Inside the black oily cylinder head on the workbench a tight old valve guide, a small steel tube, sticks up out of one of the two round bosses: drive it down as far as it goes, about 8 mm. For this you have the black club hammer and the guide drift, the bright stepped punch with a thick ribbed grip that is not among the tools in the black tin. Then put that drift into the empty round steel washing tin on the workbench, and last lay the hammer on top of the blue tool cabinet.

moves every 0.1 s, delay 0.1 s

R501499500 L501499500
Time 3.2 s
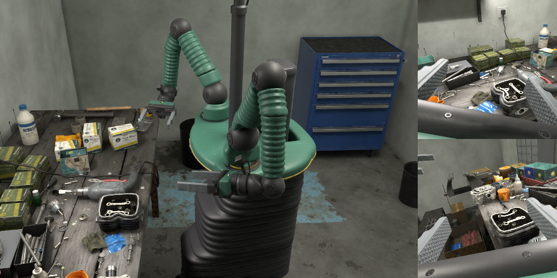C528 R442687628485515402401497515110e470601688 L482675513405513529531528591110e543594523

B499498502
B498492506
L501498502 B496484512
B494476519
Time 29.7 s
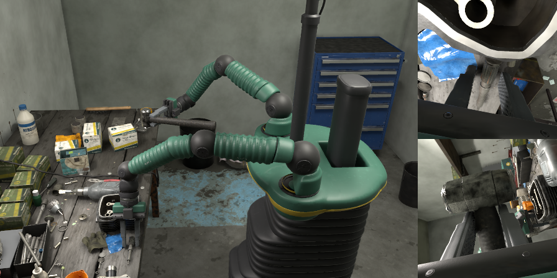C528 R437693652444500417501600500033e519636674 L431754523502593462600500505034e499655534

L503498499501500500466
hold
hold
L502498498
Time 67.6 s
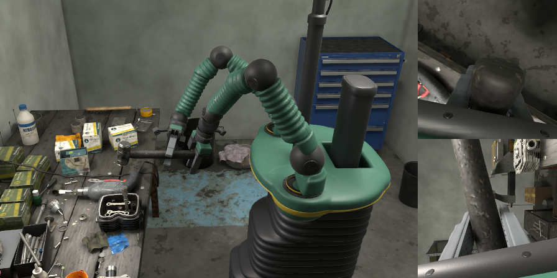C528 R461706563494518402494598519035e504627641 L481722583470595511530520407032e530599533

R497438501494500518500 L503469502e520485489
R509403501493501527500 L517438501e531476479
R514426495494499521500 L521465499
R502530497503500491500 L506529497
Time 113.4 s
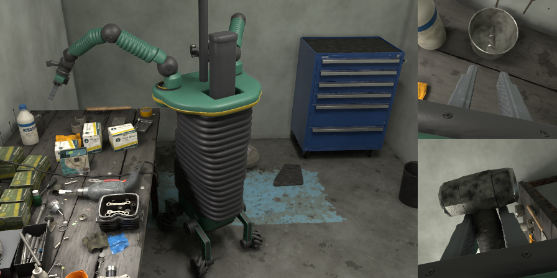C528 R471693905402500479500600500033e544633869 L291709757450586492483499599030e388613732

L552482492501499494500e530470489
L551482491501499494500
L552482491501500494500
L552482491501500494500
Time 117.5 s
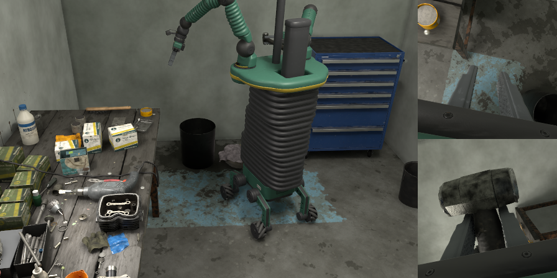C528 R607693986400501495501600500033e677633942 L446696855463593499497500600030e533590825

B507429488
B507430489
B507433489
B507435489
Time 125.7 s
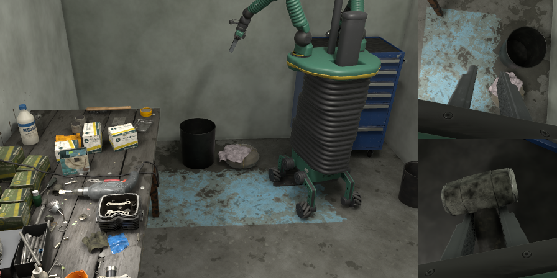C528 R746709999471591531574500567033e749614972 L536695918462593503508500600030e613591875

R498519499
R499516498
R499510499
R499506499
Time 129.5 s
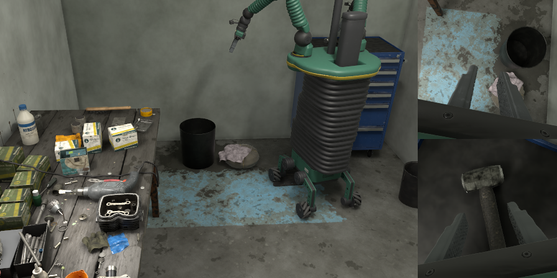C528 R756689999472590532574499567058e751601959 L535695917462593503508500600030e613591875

hold
hold
R498500501
hold
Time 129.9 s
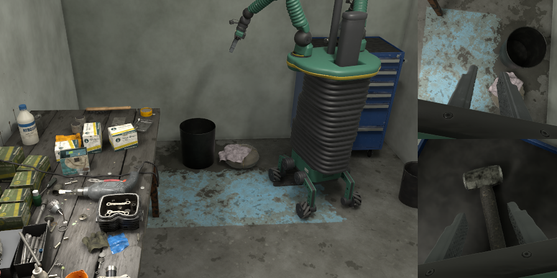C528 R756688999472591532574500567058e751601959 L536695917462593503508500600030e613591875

hold
hold
R499500501
hold
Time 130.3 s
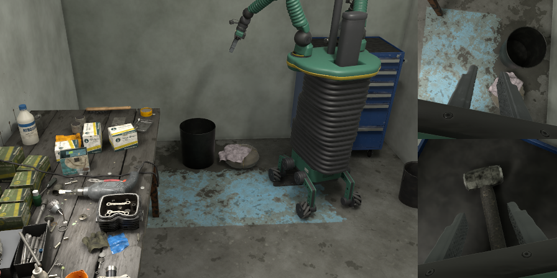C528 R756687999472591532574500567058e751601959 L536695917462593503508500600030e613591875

R499500501
hold
hold
hold
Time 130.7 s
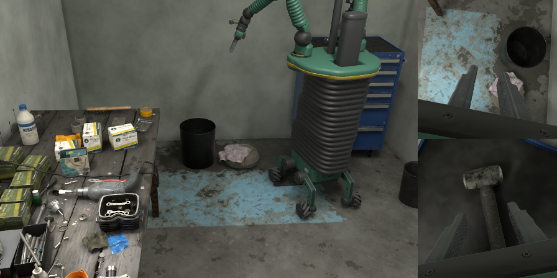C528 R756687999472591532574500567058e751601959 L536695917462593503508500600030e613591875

done
